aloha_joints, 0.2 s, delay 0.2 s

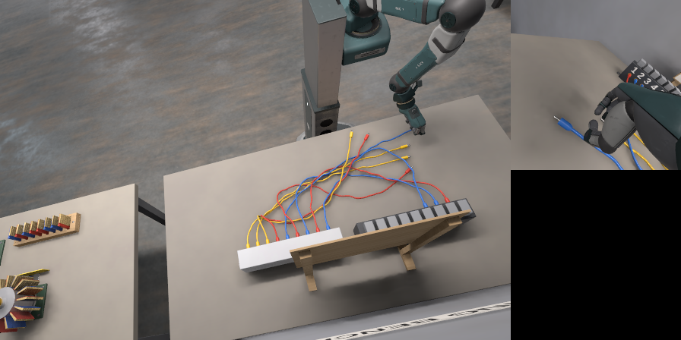R joints 67 64 137 -59 13, 219 -311 868, 13 3 -99, 22 -97 0, 5, tips 18 33 106, 18 62 108, 6 43 74. Torso joints 817. Base. Camera -355 -909 2004, -9 45 -89, 97 -16 -18
[1.162, 1.113, 2.394, -1.022, 0.230, 0.05, 0.018, 0.033, 0.106, 0.018, 0.062, 0.108, 0.006, 0.043, 0.074, 0.817, 0.000, 0.000, 0.000]

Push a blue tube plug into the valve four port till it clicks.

[1.115, 1.252, 2.338, -1.113, 0.291, 0.06, 0.018, 0.032, 0.106, 0.018, 0.063, 0.108, 0.006, 0.044, 0.075, 0.817, 0.000, 0.000, 0.000]
